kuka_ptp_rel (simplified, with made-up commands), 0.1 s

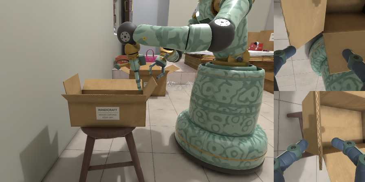R joints 50 7 -66 108 15 -72 62, 402 143 466, 41 53 -75, 86 5 51, 24, tips 0 -17 96, 0 18 96. L joints 61 49 -33 77 73 -103 105, 467 300 468, -21 -23 -95, 6 -97 22, 49, tips 0 30 96, 0 -30 97. Torso joints 5. Camera 460 829 613, 3 -95 -31, -100 -4 2

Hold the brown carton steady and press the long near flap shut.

R: PTP_REL {A1 0.19, A2 -2.12, A3 -0.67, A4 -3.56, A5 -1.96, A6 0.23, A7 0.46}
R: GRIP(17.6)
R: SET_thumb({thumb_x 0.0, thumb_y 1.6, thumb_z 0.0})
R: SET_index({index_x 0.0, index_y -1.4, index_z 0.0})
L: PTP_REL {A1 -0.17, A2 0.08, A3 -0.03, A4 -0.86, A5 -0.16, A6 0.45, A7 -0.93}
L: GRIP(49.8)
